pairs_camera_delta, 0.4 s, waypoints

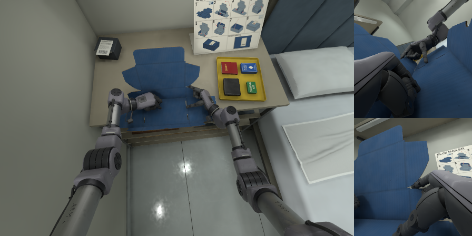R 65 -119 833, -83 -15 53, 4 -98 -21, 71, tips 21 -12 123, 26 103 125, 5 44 74, -11 40 66, -27 37 60. L -93 -61 843, 54 16 83, -78 48 41, 0, tips 21 -43 80, 20 -43 123, 5 -44 74, -11 -40 66, -27 -37 60. Base. Head -9 69. Camera 1576, 0 -36 -93

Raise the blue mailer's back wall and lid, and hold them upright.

R: position x=+5 y=+2 z=+3 rotation rx=+2.5 ry=+1.5 rz=-1.8 grip=+23 thumb thumb_x=-23 thumb_y=-23 thumb_z=-16 index index_x=+2 index_y=+15 index_z=-7 middle middle_x=+0 middle_y=+0 middle_z=+0 ring ring_x=+0 ring_y=+0 ring_z=+0 little little_x=+0 little_y=+0 little_z=+0 | L: position x=+6 y=+8 z=+7 rotation rx=+0.0 ry=-0.4 rz=-0.2 thumb thumb_x=+0 thumb_y=-1 thumb_z=+0 index index_x=+0 index_y=-1 index_z=+0 middle middle_x=+0 middle_y=+0 middle_z=+1 ring ring_x=+0 ring_y=+0 ring_z=+0 little little_x=+0 little_y=+0 little_z=+0 | base forward=+0 left=+0 turn_left=+0.0 | head pan=+0.1 tilt=+0.0
